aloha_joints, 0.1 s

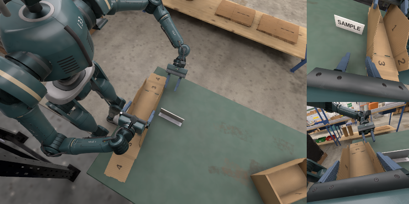R joints 11 18 -17 108 -95 78 -62, 389 -18 103, -1 95 -32, 100 1 0, 110. L joints 62 58 -88 85 -41 51 -92, 467 196 34, 4 -81 -58, -100 -5 0, 46. Torso joints 467. Base. Camera 529 -293 795, -13 43 -89, 91 40 6
[1.081, 1.014, -1.539, 1.480, -0.722, 0.891, -1.614, 0.42, 0.192, 0.306, -0.293, 1.880, -1.652, 1.365, -1.075, 1.00, 0.467, 0.000, 0.000, 0.000]

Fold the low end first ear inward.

[1.047, 1.055, -1.560, 1.620, -0.764, 0.778, -1.570, 0.42, 0.181, 0.302, -0.287, 1.869, -1.640, 1.360, -1.098, 1.00, 0.466, 0.000, 0.000, 0.000]
